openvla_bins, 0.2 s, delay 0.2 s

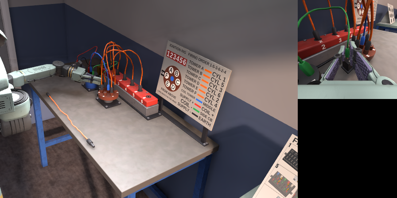R -293 -111 1779, 96 28 -1, -15 48 -86, 11. Base. Camera 909, 7 -87 -50

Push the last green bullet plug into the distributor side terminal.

130 129 128 128 128 128 0 128 128 128
